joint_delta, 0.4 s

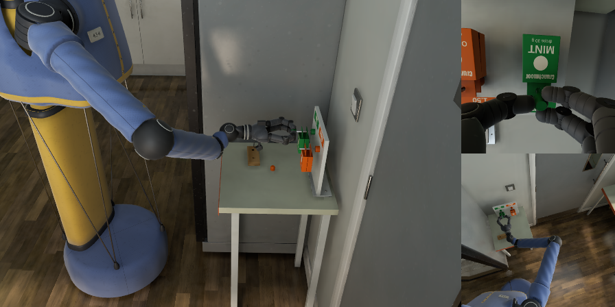R joints 68 24 -119 96 61 -44 -34, 900 80 182, 93 36 -1, -36 93 0, 3, tips 0 -15 158, 15 14 160, -15 8 159. Torso joints 811. Base. Camera 1073 -1338 1073, -24 78 -58, 95 30 0

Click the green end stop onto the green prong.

R498500500497501503500497t500509496i500484489m500498499 B500500500
